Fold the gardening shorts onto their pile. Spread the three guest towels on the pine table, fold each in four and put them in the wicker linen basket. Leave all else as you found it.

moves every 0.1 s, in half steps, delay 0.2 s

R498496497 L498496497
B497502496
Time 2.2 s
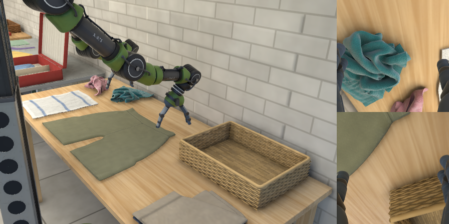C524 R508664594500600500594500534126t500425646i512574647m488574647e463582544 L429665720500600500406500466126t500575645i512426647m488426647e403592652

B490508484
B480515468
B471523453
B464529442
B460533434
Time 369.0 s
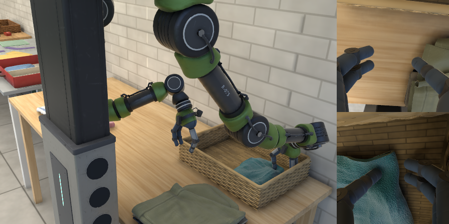C524 R614685533489598514562517423032t500475646i512524647m488524647e558608473 L517657529500600500562500422054t500536645i512465646m488465646e425625530

hold
hold
R496502501505500504500t500506500i500495500m500495500
R496504501511500510500t500505500
R496504501514500510500t500505500i500495500m500495500
R496502501514500510500t500505500i500495500m500495500
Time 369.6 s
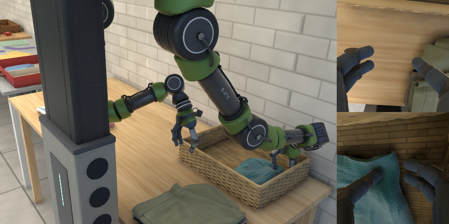C524 R614685533488598515561519423028t500477646i512522647m488522647e558609472 L517657529500600500562500422054t500536645i512465646m488465646e425626530

R496500501511500510500t500505500i500495500m500495500
R494500502510500508500t500505500i500495500m500495500
R492500503510500508500t500506500i500495500m500495500
R492500503510500508500t500506500i500495500m500495500
R492498503510500508500t500506500i500495500m500495500
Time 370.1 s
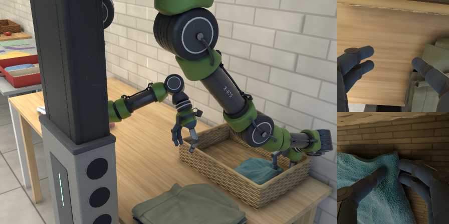C524 R613686534480595525559532426014t500483646i512515647m488514647e562606472 L517657529500600500562500422054t500536645i512465646m488465646e425626530

R494500502510500508500t500506500i500495500m500495500
R494500502t500507499i500494500m500494500
R494500502505500504500t500502499i500494500m500494500
Ri500494499m500493499
R494500502502500503500i500493499m500492499
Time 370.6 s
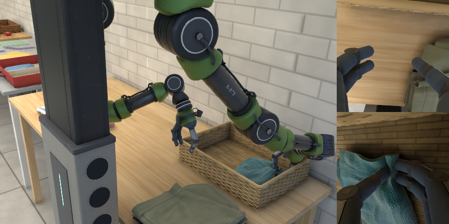C524 R613686534476592531557539428004t500488646i512509647m488509648e565604472 L518657529500600500562500422054t500536645i512465646m488465646e425626530

Ri500493499m500492499
hold
Rt500507497i500495498m500494497
Rt500519492i500488494m500486493
Rt500528485i500481489m500479488
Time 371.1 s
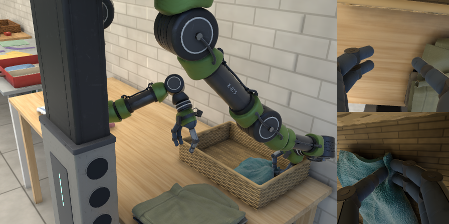C524 R613686535474591532557541428003t500485647i512505647m488505648e567602473 L518657529500600500562500422054t500536645i512465646m488465646e425626530

Rt500530483i500478487m500477486
Rt500527484i500479488m500477487
Rt500527485i500480489
R496496498499498498500
R496492498498498497500
R496486498497498495500
R497482499493496493500
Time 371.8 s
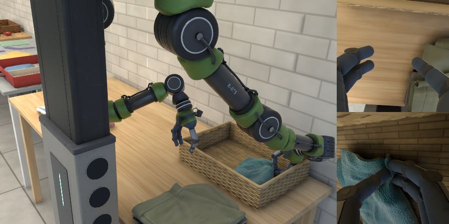C524 R613686535474591532557541429000t500489645i512503646m488504647e567602473 L518657529500600500562500422054t500536645i512465646m488465646e425626530

R499478498490496492500
R501476497488496489500
R501474494486498485500
R500474493483500485500
R503474491482502483500
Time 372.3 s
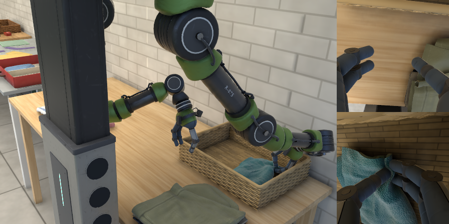C524 R613683534479595525561533428000t500489645i512503646m488504647e561607472 L518657529500600500562500422054t500536645i512465646m488465646e425626530

R505476489479502483500
R506478487479502483500
R507482488479502483500
R506486487479502483500
R506492487479502483500
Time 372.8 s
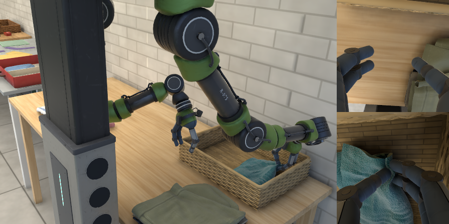C524 R615679532491599511563514424000t500489645i512504646m488504647e555611472 L517657529500600500562500422054t500536645i512465646m488465646e425626530

R505496489478502481500
R505500489478502481500
R505504489478502481500
R503508491479502483500
R502510492480500484500
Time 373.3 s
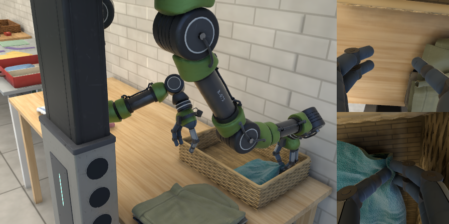C524 R617678529504600496563494422000t500489645i512504647m488504647e551613473 L517657529500600500562500422054t500536645i512465646m488465646e425626530

R503510493481500486500
R502510496484500487500
R501510497487500487500
R499508498489500490500
hold
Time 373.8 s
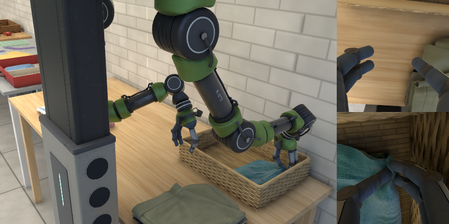C524 R618681527515597482561477424000t500490644i512504647m488504647e549613475 L517657529500600500562500422054t500536645i512465646m488465646e425626530

hold
R499498498
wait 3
Rt500521488i500483490m500481489
R497496499499500498500t500508495i500498496m500496495
Rt500493500i500512499m500512498
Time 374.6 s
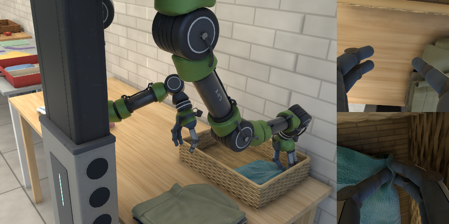C524 R618682527518596478560472425000t500490644i512504647m488504647e549613476 L517657529500600500562500422054t500536645i512465646m488465646e425626530

Rt500488501i500516500m500516499
R499496498499500498500t500486503i500517501m500517501
Ri500510501m500510501
R497494499496500498500t500493501i500504500
R498492501m500500501
